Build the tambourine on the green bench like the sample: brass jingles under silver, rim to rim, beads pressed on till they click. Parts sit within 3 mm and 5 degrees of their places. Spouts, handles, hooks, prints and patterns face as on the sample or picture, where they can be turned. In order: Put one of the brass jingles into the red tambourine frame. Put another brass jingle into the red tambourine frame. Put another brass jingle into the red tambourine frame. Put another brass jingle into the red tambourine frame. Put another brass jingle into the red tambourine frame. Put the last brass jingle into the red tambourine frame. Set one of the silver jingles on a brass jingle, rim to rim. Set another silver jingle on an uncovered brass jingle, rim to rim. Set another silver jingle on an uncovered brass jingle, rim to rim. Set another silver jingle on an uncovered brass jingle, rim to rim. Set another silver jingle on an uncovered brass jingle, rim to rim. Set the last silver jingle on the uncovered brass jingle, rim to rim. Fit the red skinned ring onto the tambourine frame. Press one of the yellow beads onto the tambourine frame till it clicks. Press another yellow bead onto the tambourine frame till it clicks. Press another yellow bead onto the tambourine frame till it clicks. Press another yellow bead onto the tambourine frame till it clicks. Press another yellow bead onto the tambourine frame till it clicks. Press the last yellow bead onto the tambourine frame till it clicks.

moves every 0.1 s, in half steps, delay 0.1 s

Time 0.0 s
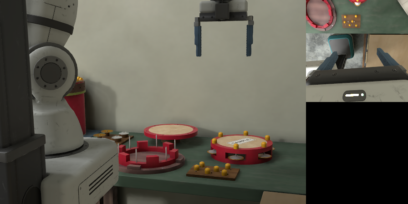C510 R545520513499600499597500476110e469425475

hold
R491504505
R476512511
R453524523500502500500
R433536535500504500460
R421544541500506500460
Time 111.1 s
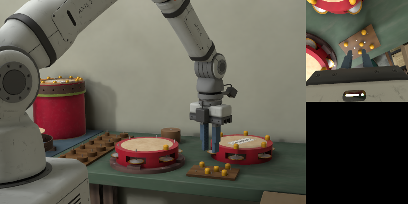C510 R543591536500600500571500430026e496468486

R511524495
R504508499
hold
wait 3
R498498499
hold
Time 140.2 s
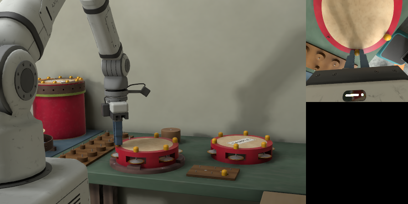C510 R475587561500600500527500404014e458459500

hold
R500500500
hold
hold
hold
R500484500
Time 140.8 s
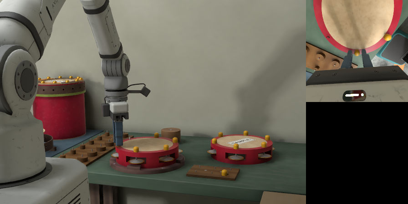C510 R475587561500600500527500404026e458460500

R504470499
R514468491
R533478484
R558488472
R579494463
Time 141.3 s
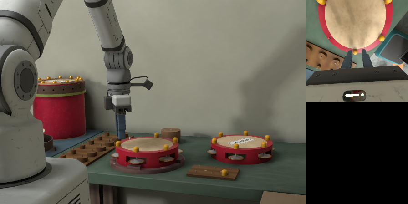C510 R480581559500600500527500404026e461456496

R590498458
R591500457
R591500457
R591498457
R591498457499500498500
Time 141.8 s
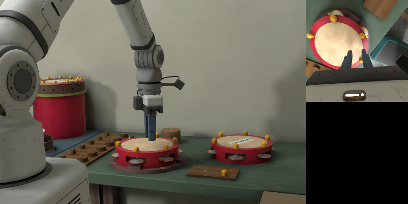C510 R506581546499600500527501404026e475455490

R593500457
R593500457
R591500455
R591504457
R590512458
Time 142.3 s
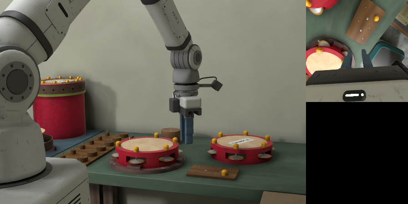C510 R529581536500600500527501404026e488458483

R584530461
R573546465
R551550474
R531544484
R513524494
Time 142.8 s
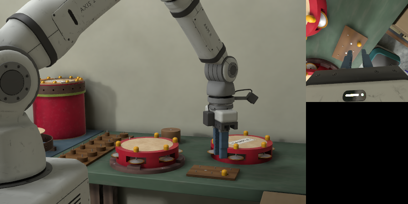C510 R547591527499600500527501404026e500468482

R504508499
hold
hold
R498508499
R498518499
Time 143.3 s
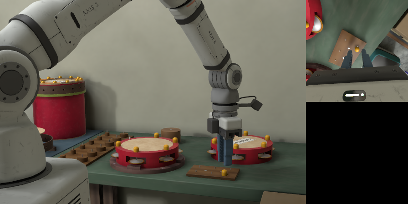C510 R548594527500600500527500404026e500469482

R499526498
R500526500
R500520500
R500510500
R499504498
